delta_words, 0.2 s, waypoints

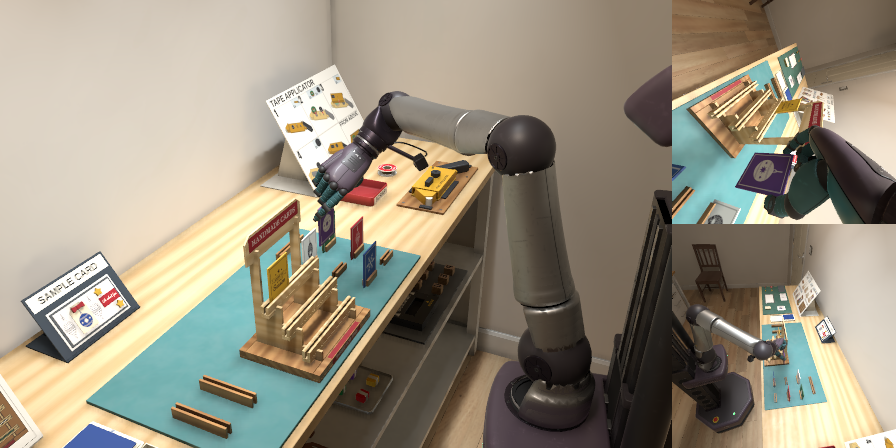R -32 585 1164, -49 83 25, -45 0 -90, 41, tips 15 8 125, 15 84 125, 6 44 68, -10 41 61, -22 40 55. Base. Camera 796, -1 47 88, 100 2 0

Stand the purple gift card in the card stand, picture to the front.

R left 19 up 28 near 57 tipaway 0 close 15t500504500i500496500m500500500r500500500l500500500
